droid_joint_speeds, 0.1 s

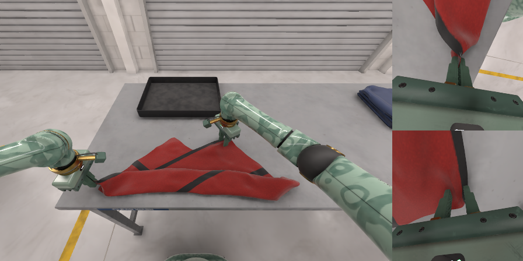R joints 62 14 -58 66 87 -113 -40, 561 -121 814, 0 0 -100, 88 47 0, 25. L joints 54 75 -70 121 96 -91 -16, 361 350 843, 0 -1 -100, -100 0 0, 2. Torso joints 317. Base. Head 0 49. Camera 151 0 1351, 66 0 -75, 0 -100 0

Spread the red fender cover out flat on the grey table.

[0.00, 0.00, -0.01, 0.02, -0.02, 0.00, 0.01, 0.81, 0.00, 0.00, 0.00, 0.00, 0.00, 0.00, 0.00, 1.00, 0.000, 0.000, 0.000, 0.00, 0.00, 0.00]
